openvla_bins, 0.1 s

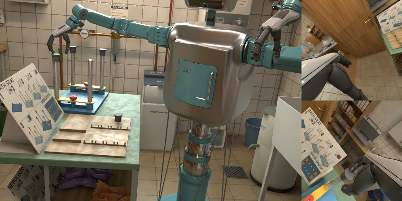R -466 -252 1513, -8 94 32, -96 2 -29, 49, tips 15 15 124, 21 79 125, 4 79 126. L 348 -136 889, -8 94 32, 81 -13 57, 96, tips 15 12 123, 21 -106 124, 4 -106 125. Base. Camera 610, 8 -94 -33

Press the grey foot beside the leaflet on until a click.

124 130 127 128 128 128 130 128 128 128 128 128 128 128 128 128 128 128 128 128 128 128 255 128 128 128 128 128 128 128 128 128 128 128 128
